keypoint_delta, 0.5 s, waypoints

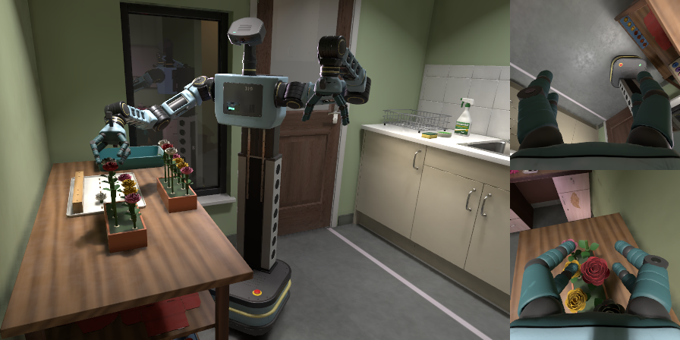R -463 304 1094, 15 56 -82, -98 0 -18, 53, tips 19 -34 131, 19 35 131, -19 35 131, -19 -34 131. L 236 160 1135, 0 100 0, -91 0 42, 112, tips 19 66 131, 19 -66 131, -19 -66 131, -19 66 131. Base. Camera 578, 1 29 96, 100 -3 0

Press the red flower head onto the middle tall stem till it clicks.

R500490500495499500506499502t500505500i500495500m500495500r500505500 L500500500 B500500500
